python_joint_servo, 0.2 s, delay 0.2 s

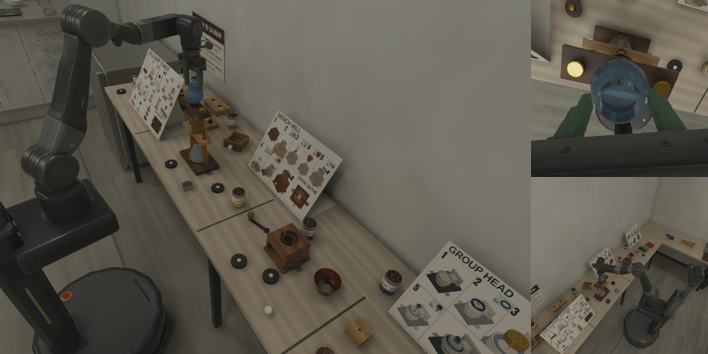R joints -16 39 52 0 89 6, 648 99 389, -1 0 -100, 17 -99 0, 65. Torso joints 530. Base. Camera -25 -1016 982, 55 54 -64, 74 -67 7
arm.servo_j([-0.274, 0.689, 0.911, 0.004, 1.554, 0.104])
arm.gripper.move(0.065)
torso.move(0.530)
base.move(0.000, 0.000, 0.000)

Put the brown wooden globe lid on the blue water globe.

arm.servo_j([-0.302, 0.661, 0.886, 0.004, 1.606, 0.132])
